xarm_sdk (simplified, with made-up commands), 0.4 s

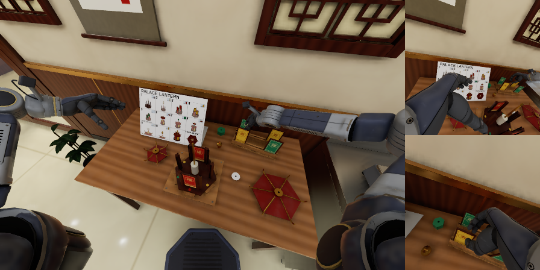R 619 -228 197, 13 28 -95, 90 -44 0, 18, tips 15 30 124, 23 64 125, 6 63 125, -10 40 66, -21 39 60. L 490 323 389, -11 -78 -62, -99 14 0, 96, tips 15 12 123, 21 -106 124, 4 -106 125, -13 -107 122, -28 -104 102. Base. Camera 111 1 737, 64 0 -77, 1 -100 0
right.set_servo_cartesian([618.9, -227.8, 196.8, -179.7, -18.2, 64.0])
right.set_gripper_position(162)
right.move_thumb(15.3, 30.2, 124.1)
right.move_index(23.4, 63.7, 125.2)
right.move_middle(6.4, 63.3, 125.4)
right.move_ring(-9.9, 40.1, 65.8)
right.move_little(-21.0, 39.3, 59.7)
left.set_servo_cartesian([489.9, 323.4, 388.6, -179.9, -51.9, -98.0])
left.set_gripper_position(850)
left.move_thumb(15.0, 12.0, 123.1)
left.move_index(21.1, -105.7, 124.2)
left.move_middle(4.0, -106.2, 125.3)
left.move_ring(-12.5, -106.9, 121.5)
left.move_little(-28.1, -104.4, 102.2)
base.move(0.0, 0.0, 0.0)

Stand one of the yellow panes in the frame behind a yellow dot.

right.set_servo_cartesian([626.0, -230.4, 181.9, -180.0, -18.3, 63.9])
right.set_gripper_position(161)
right.move_thumb(15.3, 29.8, 124.1)
right.move_middle(6.4, 63.2, 125.4)
right.move_ring(-10.0, 40.1, 65.6)
right.move_little(-21.1, 39.3, 59.3)
left.set_servo_cartesian([489.5, 323.0, 389.3, -179.7, -51.8, -98.2])
base.move(-0.1, 0.0, 0.0)
